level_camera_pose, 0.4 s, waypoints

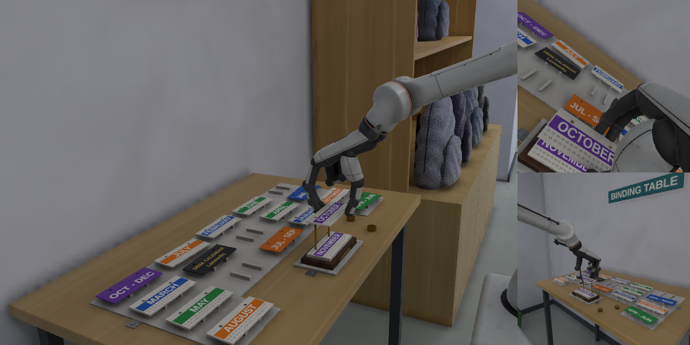R 159 431 1083, -2 100 -2, -86 -1 50, 54, tips 22 29 176, 34 104 178, 9 104 178, -14 61 79, -31 59 72. Base. Camera 542, -1 30 95, 100 5 0
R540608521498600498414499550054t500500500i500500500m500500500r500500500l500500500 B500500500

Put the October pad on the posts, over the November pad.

R540609521498600499414499550039t501507499i500496500m500497500l501500501
